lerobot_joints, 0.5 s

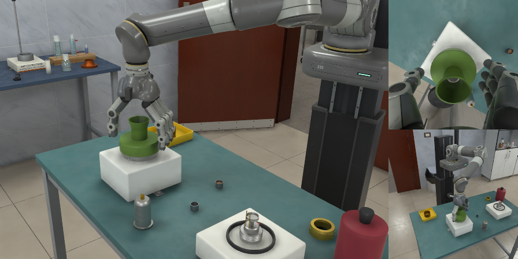R joints -3 79 -72 82 50 88 150, 581 -375 150, 0 0 -100, -32 95 0, 136, tips 0 -81 176, 30 78 178, 0 78 178, -30 78 178. Torso joints 876. Camera 1353 362 627, -75 -53 -40, -59 81 2
{"j1.pos": -3.0, "j2.pos": 78.9, "j3.pos": -72.0, "j4.pos": 81.6, "j5.pos": 50.1, "j6.pos": 88.5, "j7.pos": 150.3, "grip.pos": 89, "thumb_x.pos": 0.0, "thumb_y.pos": -80.8, "thumb_z.pos": 175.8, "index_x.pos": 30.3, "index_y.pos": 77.6, "index_z.pos": 178.5, "middle_x.pos": 0.0, "middle_y.pos": 78.0, "middle_z.pos": 178.3, "ring_x.pos": -30.3, "ring_y.pos": 78.1, "ring_z.pos": 178.3, "t1.pos": 876.2}

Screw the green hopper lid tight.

{"j1.pos": -2.2, "j2.pos": 67.5, "j3.pos": -67.9, "j4.pos": 82.6, "j5.pos": 38.2, "j6.pos": 87.0, "j7.pos": 117.7, "grip.pos": 89, "thumb_x.pos": 0.0, "thumb_y.pos": -81.1, "thumb_z.pos": 175.7, "index_x.pos": 30.3, "index_y.pos": 77.8, "index_z.pos": 178.3, "middle_x.pos": 0.0, "middle_y.pos": 78.4, "middle_z.pos": 178.3, "ring_x.pos": -30.3, "ring_y.pos": 78.6, "ring_z.pos": 178.2, "t1.pos": 876.0}
